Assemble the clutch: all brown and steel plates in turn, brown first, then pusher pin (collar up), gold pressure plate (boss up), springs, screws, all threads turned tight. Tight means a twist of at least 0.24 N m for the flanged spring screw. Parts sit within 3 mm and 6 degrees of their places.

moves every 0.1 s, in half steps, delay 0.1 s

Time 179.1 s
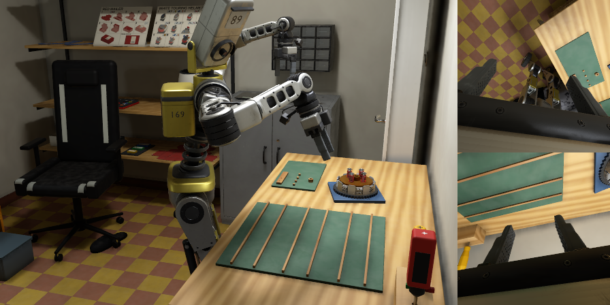C517 R570602568540591486533500594063e496569531 L559573750500600500542500409110e496539781

B499500444
R498500499 L501500498 B500500436
B499500429
R498500499 B499500425
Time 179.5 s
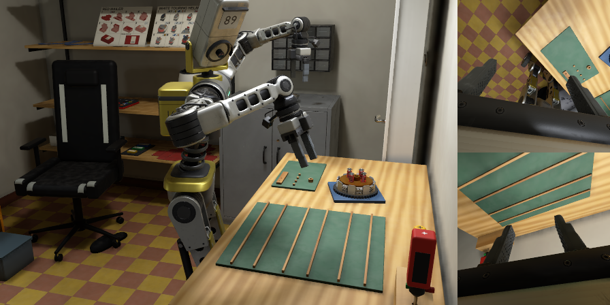C517 R555602554538590480546500589063e474569529 L571573736500600500529500404110e515539775

B499500422
B499500422
B499500423
B499500426
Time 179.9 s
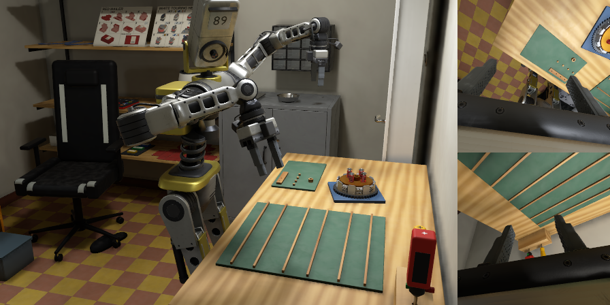C517 R525602536532591472568500574063e444569532 L587573708500600500503500400110e540539762

B499500431
B499500439
B500500448
R502500501 B500500458
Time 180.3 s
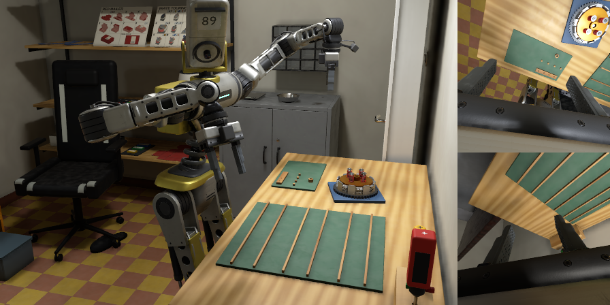C517 R499602528525590466581500559063e418569541 L594573684500600500484500401110e559539746

B500500469
B499500481
R502500501 L501500503 B501500493
L500500504 B511500499
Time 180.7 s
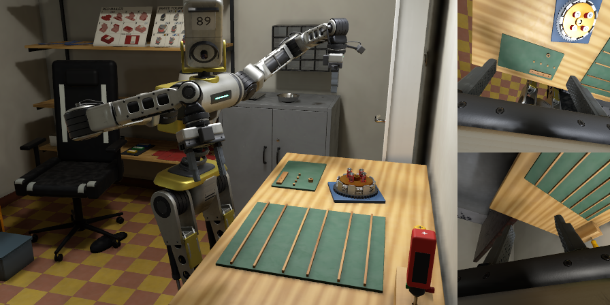C517 R488602527523590464585500552063e406569546 L595573674500600500476500403110e567539737

B526500501
B537500500
B538500500
B527500500
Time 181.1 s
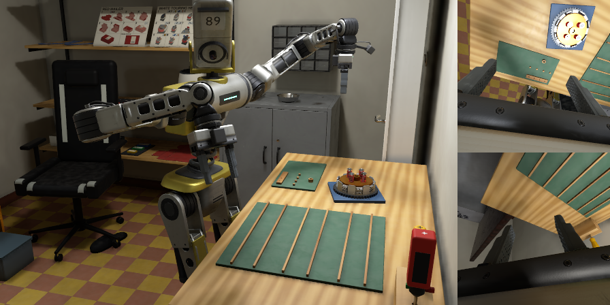C517 R498602520522591464585500552063e414569541 L605573668500600500476500403110e574539732

B510500502
B499500509
B497500520
R502500501 B499500533
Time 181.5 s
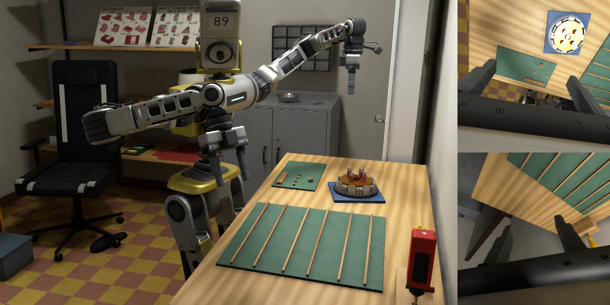C517 R504602518523590464584500554063e421569536 L608573668500600500478500403110e579539729

L504502500 B500500546
R504500500 B500500556
B500500564
B500500570
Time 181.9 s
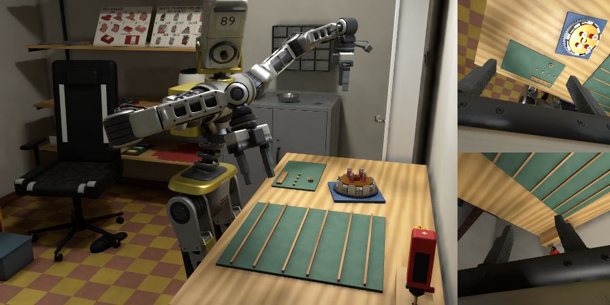C517 R523602522528591468576500565063e436569529 L604573686500600500492500400110e568539741

L500500500 B501500575
B501500578
L499500502 B500500578
B500500576
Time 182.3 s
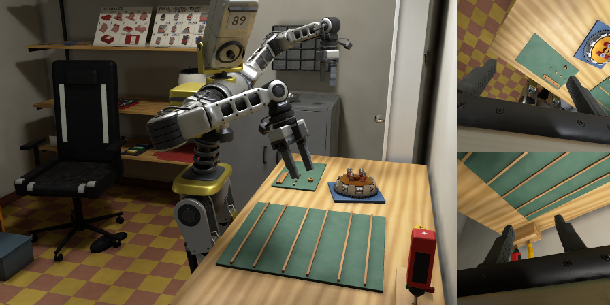C517 R551602535534591475559500581063e464570522 L594573712500600500514500401110e547539757

R500500500 B500500572
B500500566
L501500498 B500500558
R498500499 B500500549
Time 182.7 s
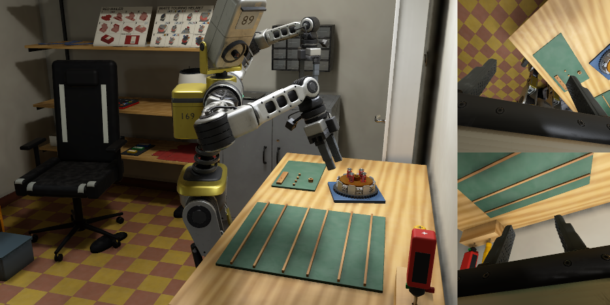C517 R574602551539591483541500591063e492570521 L578573734500600500534500406110e522539769

L501500498 B500500538
R498500499 B500500526
R498500499 L501500498 B500500513
R499500497 L502500497
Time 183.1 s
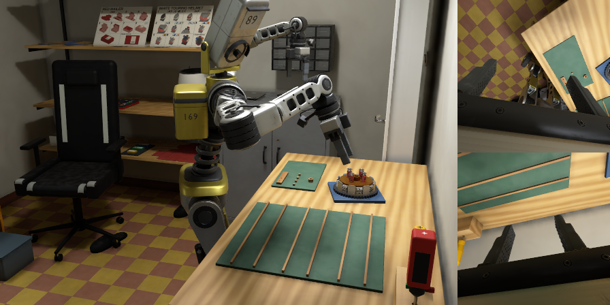C517 R583602561540591487532500595063e508570523 L570573743500600500544500410110e508539772

R499500497
hold
hold
R499500497 L501500498
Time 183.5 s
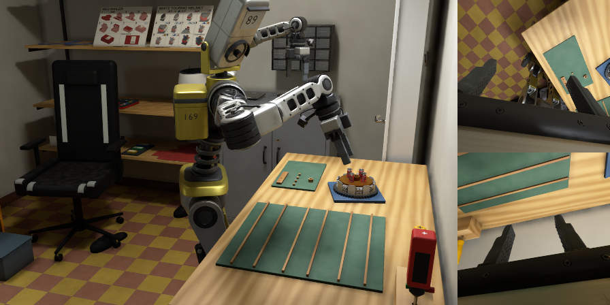C517 R583602561540591487532500595063e508569523 L570573742500600500544500410110e508539772

R500500484499500497500 L501506489501506498500
R499500465499500495500 L503512479502512497500
R496502438496500491500 L506518465502522492500
R496502415495500488500 L509524452503530490500
